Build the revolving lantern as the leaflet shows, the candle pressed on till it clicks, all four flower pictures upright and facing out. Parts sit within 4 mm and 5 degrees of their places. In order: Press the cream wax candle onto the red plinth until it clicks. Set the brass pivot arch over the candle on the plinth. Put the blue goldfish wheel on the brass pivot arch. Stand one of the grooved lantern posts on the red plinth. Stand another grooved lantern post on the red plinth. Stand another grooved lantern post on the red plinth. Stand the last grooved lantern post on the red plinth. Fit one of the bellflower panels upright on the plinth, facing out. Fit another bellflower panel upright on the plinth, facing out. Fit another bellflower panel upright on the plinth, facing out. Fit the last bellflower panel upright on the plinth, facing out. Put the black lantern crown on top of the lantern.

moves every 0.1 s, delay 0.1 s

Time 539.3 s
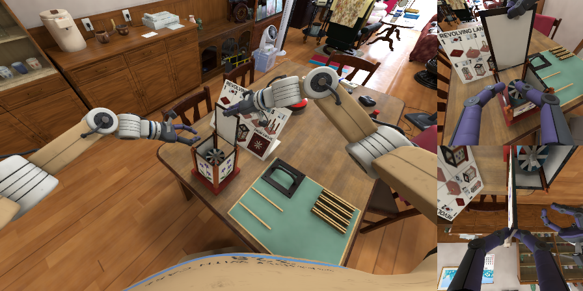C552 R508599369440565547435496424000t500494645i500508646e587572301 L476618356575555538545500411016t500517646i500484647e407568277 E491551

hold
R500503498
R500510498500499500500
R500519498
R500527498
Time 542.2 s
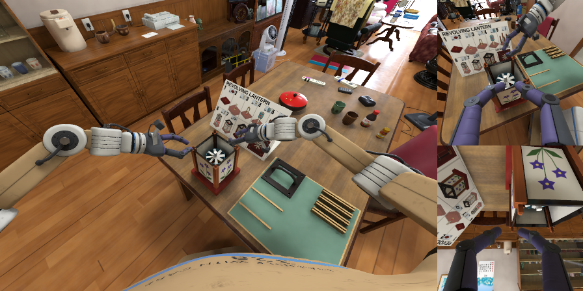C552 R520627365441566547435496424039t500472646i500527646e596582289 L471611334572556541550500413016t500517646i500484647e389576261 E491551

R547490491497500497500 L496498486500500500500
R548505490497500497500 L498499493
R549517489498501498500
R547527489498501498500
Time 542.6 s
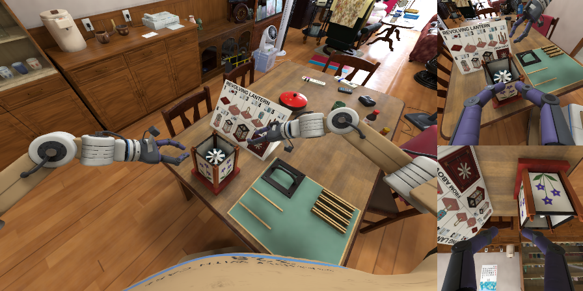C552 R540628361445570545434496425042t500471646i500529646e609578283 L469611331571557541550500413016t500517646i500484647e387576258 E491551

R544533489499500497500
R542537488499500497500
R540538487499501498500
R539538487499501498500
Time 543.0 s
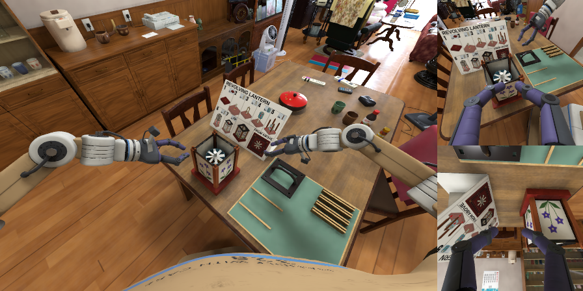C552 R558644357447573544433496426042t500471646i500529646e615578276 L469611331572557541550500413016t500517646i500484647e387576258 E491551

R539539487499501497500
R539539487500501497500
R538537486500500497500
R534532486500500496500
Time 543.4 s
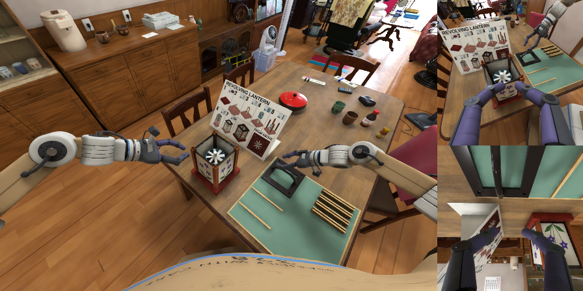C552 R575661352450575543433498426042t500471646i500529646e616580273 L469611331572557541550500413016t500517646i500484647e387576259 E491551

R528525489
R519517492500501498500
R511509495
R505503497
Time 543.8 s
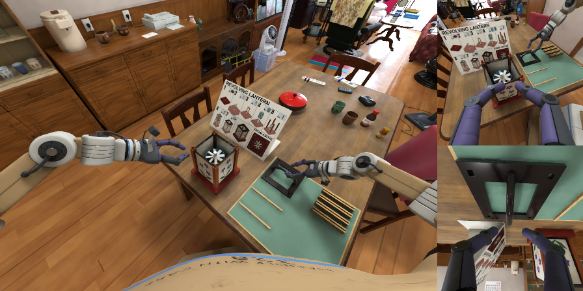C552 R584670349452576544433500426042t500471646i500529646e614581274 L469611331572557541550500413016t500517646i500484647e386576259 E491551

hold
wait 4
R498498499
hold
hold
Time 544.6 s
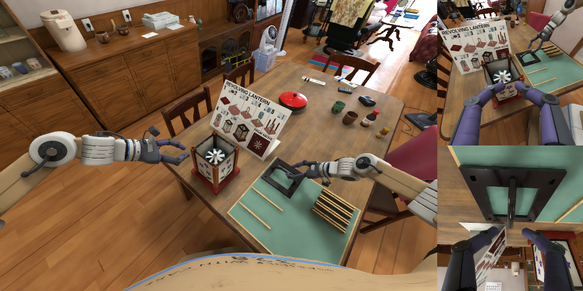C552 R585670349452576544432500426042t500471646i500529646e614582274 L469611331572557541550500413016t500517646i500484647e386576259 E491551

hold
R498503500t500504500i500496500
R496508501
R494510503t500505500i500496500
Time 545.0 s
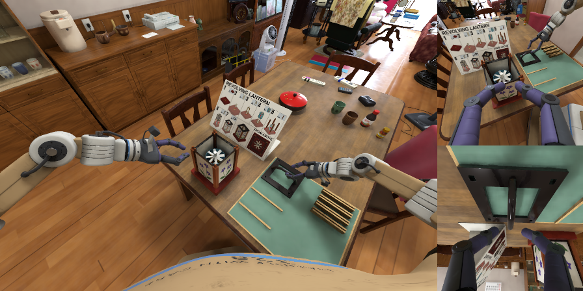C552 R584672349452576543433500426036t500474646i500526646e612582276 L469611331571557541550500413016t500517646i500484647e386576259 E491551

R494510504t500504500i500496500
R495508502t500504500i500496500
R497506501t500504500i500496500
R498502500t500504500i500496500
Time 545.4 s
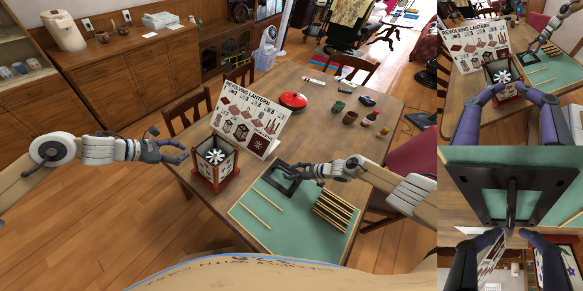C552 R582676351452576544433500426026t500479646i500522646e606584280 L469611331572557541550500413016t500517646i500484647e387576258 E491551

Rt500504500i500496500
Rt500504500i500496500
Rt500504500i500496500
Rt500504500i500496500
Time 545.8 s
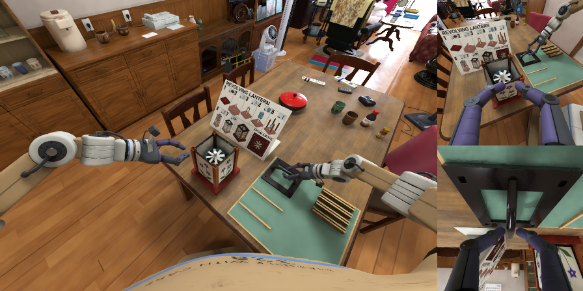C552 R582677351452576544432500426017t500484646i500517646e605584280 L469611331572557541550500413016t500517646i500484647e387576258 E491551

Rt500504500i500496500
Rt500504500i500496500
Rt500499500i500499500
Rt500510495i500485493
Rt500521489i500470483
Rt500529483i500461474
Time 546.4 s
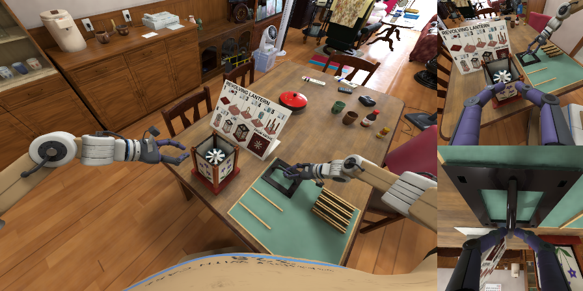C552 R582677351453576544432500426009t500488645i500513645e605584280 L469611331572557541550500413016t500517646i500484647e387576258 E491551

hold
hold
hold
R499497498
R499496498
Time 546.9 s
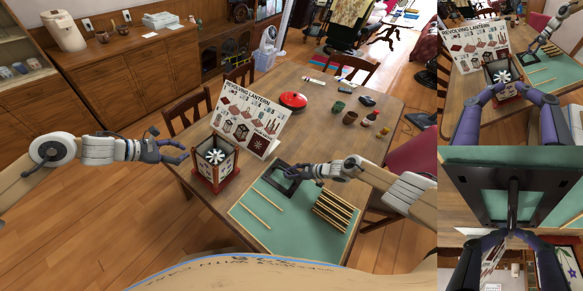C552 R582677351452576544432500426007t500489645i500513645e605584280 L469611331572557541550500413016t500517646i500484647e387576258 E491551

hold
hold
hold
R499494498
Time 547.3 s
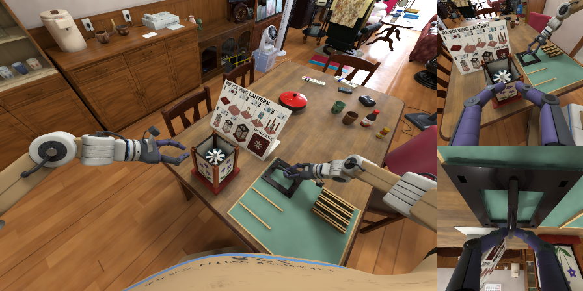C552 R582677351452576544432500426007t500489645i500513645e606584280 L469611331572557541550500413016t500517646i500484647e386576258 E491551

R499487498
R498477497
R497468495
R494457492e526489478
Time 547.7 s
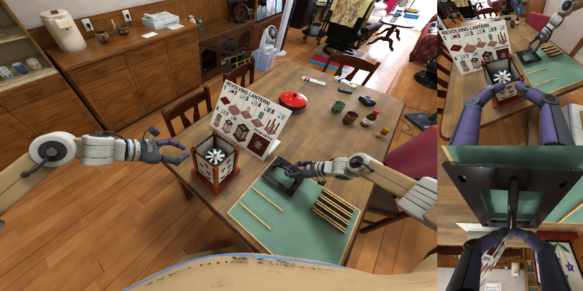C552 R582668350453577544432500426007t500489645i500513645e614582274 L469611331572557541550500413016t500517646i500484647e386576258 E491551

R490450490e526485479
R485445489
R480447488
R474448488
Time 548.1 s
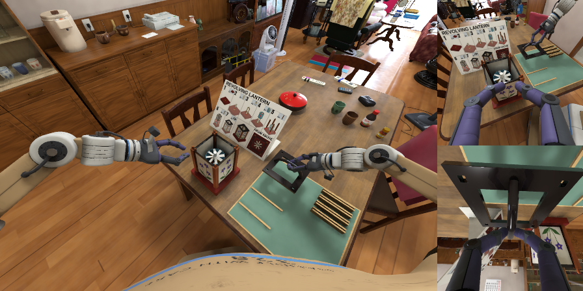C552 R576647346453577544432501427007t500489645i500513645e625574266 L469611331572557541550500413016t500517646i500484647e386577259 E491551

R469451489
R463454491
R459457493
R455462495
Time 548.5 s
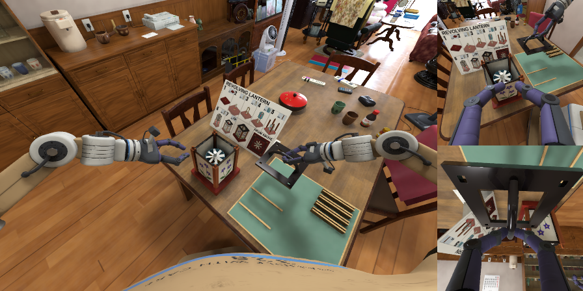C552 R562629342453577544432501427007t500489645i500513645e627570267 L469611331572557541550500413016t500517646i500484647e386577259 E491551

R451466496
R448470498
R447475500
R446479502e462505540
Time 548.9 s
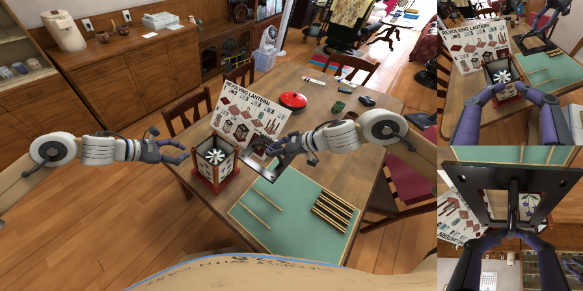C552 R541616342453576544432500427007t500489645i500513645e616574280 L469611331572557541550500413016t500517646i500484647e387576259 E491551

R445482503e462494542
R445486506e459489541
R445489509e457487537
R447494514e454491530
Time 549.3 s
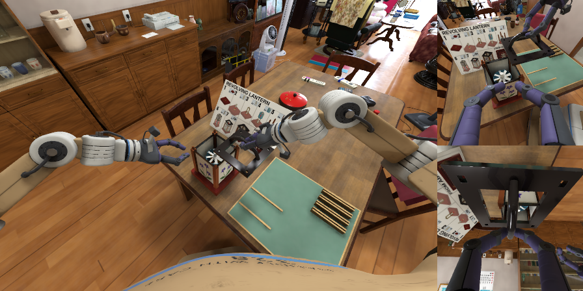C552 R517611344453577543432500426007t500489645i500513645e599570296 L469611331572557541550500413016t500517646i500484647e387577258 E491551

R451498518e454496522
R459504519
R468509519
R480512516
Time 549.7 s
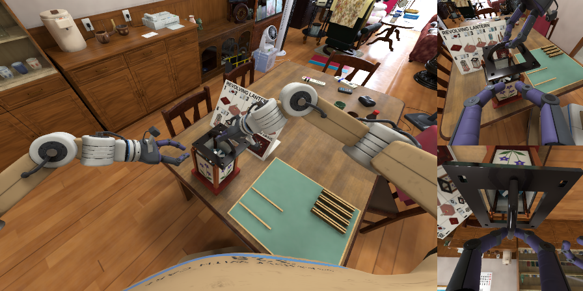C552 R499613353453577543433500426007t500489645i500513645e582570303 L470611331572556541550500413016t500517646i500484647e387577258 E491551

R489512513
R496510507
R500507502
hold
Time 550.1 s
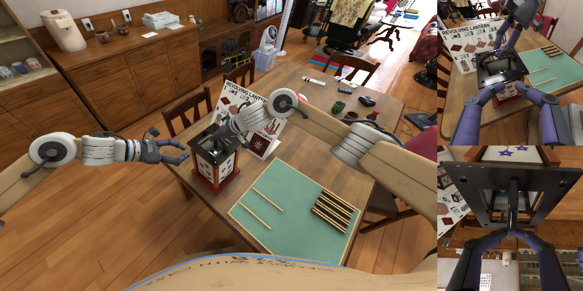C552 R496618357453577543433500426007t500489645i500513645e579571303 L470611331572556541550500413016t500517646i500484647e387577258 E491551

R502501499
hold
hold
hold
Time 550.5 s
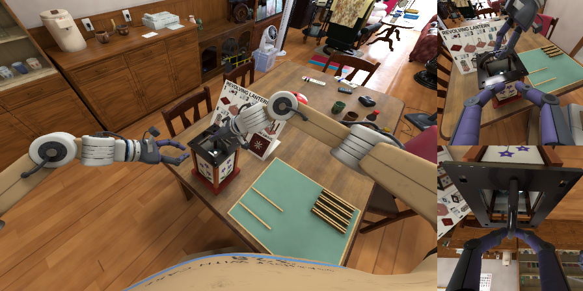C552 R496619357453576543432500426007t500489645i500513645e579571303 L470611331572556541550500413016t500517646i500484647e387577258 E491551

hold
hold
R502499499
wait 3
R501499498
R501502499499500500500
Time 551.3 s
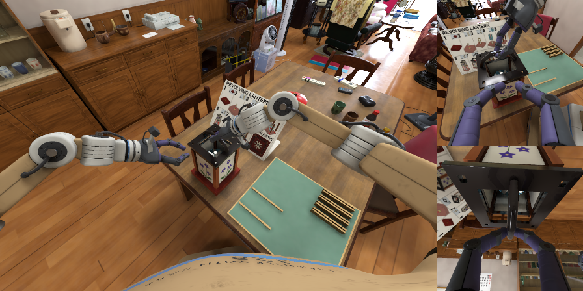C552 R496619357452576543432500426007t500489645i500513645e579572303 L470611331572556541550500413016t500517646i500484647e387577258 E491551

R501504499499499500500
R500503499
R501503499
R501503499t500526485i500461474
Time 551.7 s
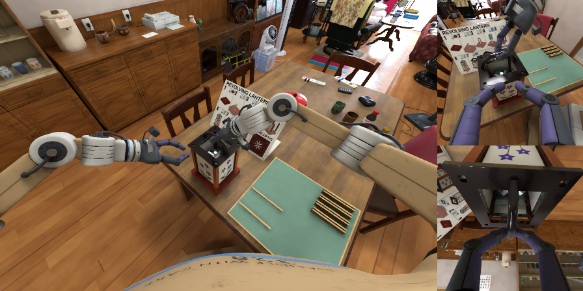C552 R496621357452577542433499426007t500489645i500513645e579572302 L470611331572556541550500413016t500517646i500484647e387577258 E491551

R501503499
R501502499
R500502498
R501502498
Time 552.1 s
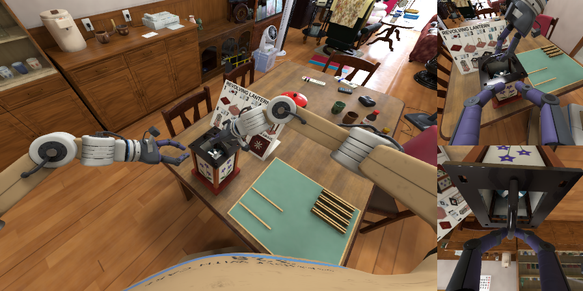C552 R496623357452577542433499426007t500489645i500513645e579573302 L470611331572556541550500413016t500517646i500484647e387577258 E491551

R501503499
R501503499
R500502498
R500502498
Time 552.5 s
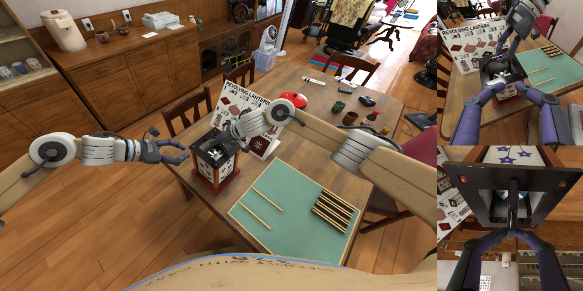C552 R496625357452577542433499426007t500489645i500513645e579574301 L470611331572556541550500413016t500517646i500484647e387577258 E491551

R501502499
R501501499
hold
hold
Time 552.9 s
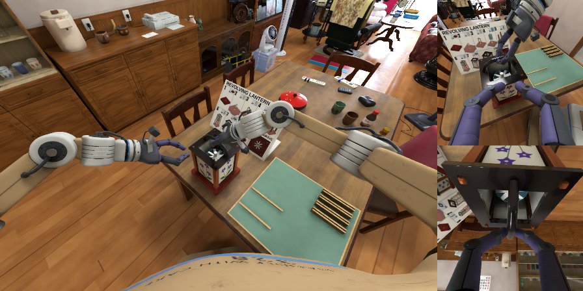C552 R496626357452577542433499426007t500489645i500513645e579574301 L470611331572556541550500413016t500517646i500484647e387577258 E491551

Rt500515493i500476488
R501499498t500501499i500497499
R503495498t500498500i500502500
R504491497t500497500i500504500
R504481498501500500500t500490500i500509500
R505472500502500500500t500480501i500519501
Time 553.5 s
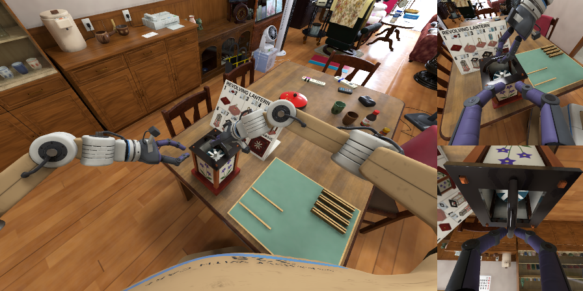C552 R497623356452577542433499426014t500486645i500516646e581573302 L470611331572556541550500413016t500517646i500484647e387577258 E491551

R505463504503499499500t500483501i500515501
R506456508505499499500
R506454513507499499500
R505456517508499499500
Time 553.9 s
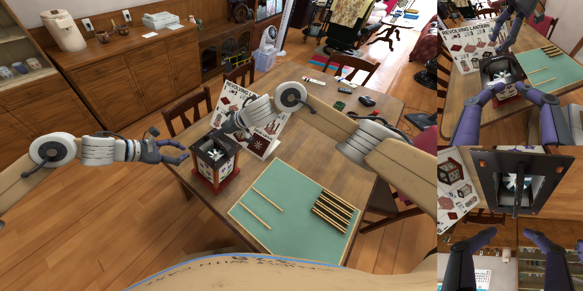C552 R499608359452574547434505425048t500467646i500532646e582565305 L470611331572556541550500413016t500517646i500484647e387577258 E491551

R504463517508499498500
R503472514507499498500
R502481510506500499500
R502490506504500500500
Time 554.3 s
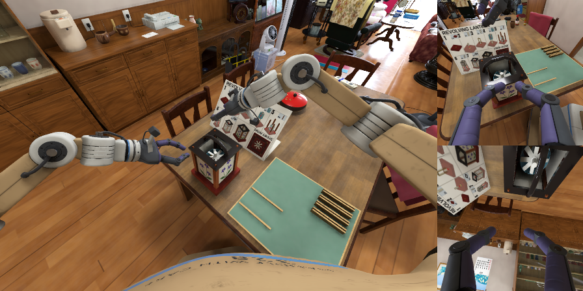C552 R501593367453570554435514425049t500467646i500532646e581559308 L470611331572556541550500413016t500517646i500484647e387577258 E491551

R502494503
R501497500501500500500
hold
hold
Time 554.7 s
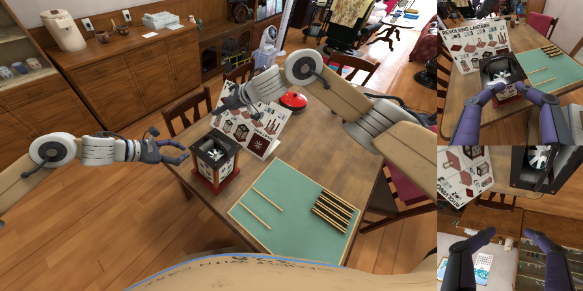C552 R501592368453568556435516426049t500467646i500532646e582559308 L470611331572556541550500413016t500517646i500484647e387577258 E491551

hold
hold
hold
hold
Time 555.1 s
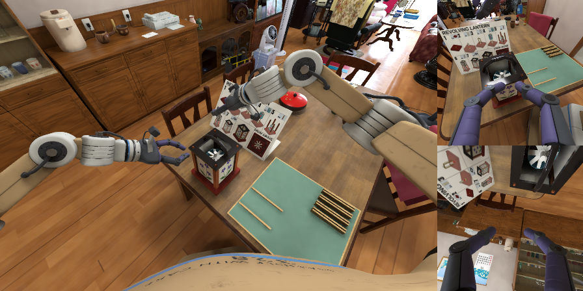C552 R501592368453568556435516426049t500467646i500532646e582559308 L470611331572556541550500413016t500517646i500484647e387577258 E491551

hold
hold
hold
hold
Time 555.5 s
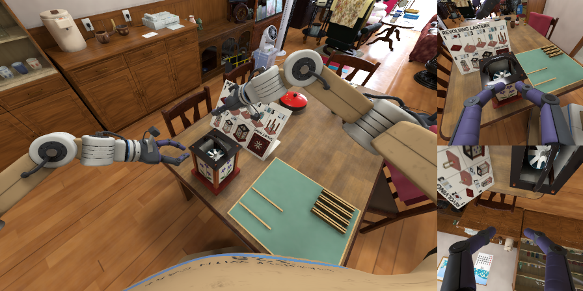C552 R501592368453568556435516426049t500467646i500532646e582559308 L470611331572556541550500413016t500517646i500484647e387577258 E491551

done
